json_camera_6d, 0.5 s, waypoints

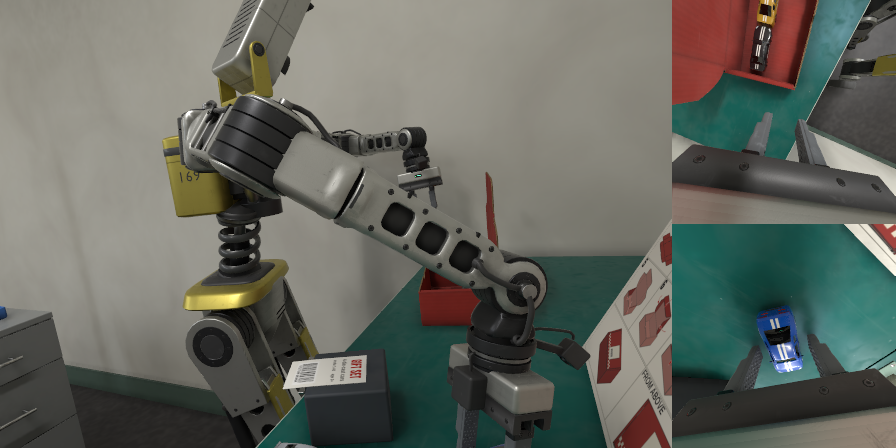R 166 268 472, -7 99 9, 32 11 -94, 64. L 242 -23 1144, 19 98 0, -94 18 30, 33. Base. Camera 379, -13 -98 -16
{"right": {"position": [0.166, 0.268, 0.472], "rotation": [0.944, 0.034, 0.328, 0.322, 0.111, -0.940], "gripper": 0.064}, "left": {"position": [0.242, -0.023, 1.144], "rotation": [-0.296, 0.052, -0.954, -0.936, 0.182, 0.300], "gripper": 0.033}, "base": [0.000, 0.000, 0.000]}

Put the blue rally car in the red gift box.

{"right": {"position": [0.166, 0.269, 0.473], "rotation": [0.946, 0.032, 0.322, 0.317, 0.111, -0.942], "gripper": 0.035}, "left": {"position": [0.242, -0.023, 1.144], "rotation": [-0.296, 0.052, -0.954, -0.936, 0.182, 0.300], "gripper": 0.033}, "base": [0.000, 0.000, 0.000]}
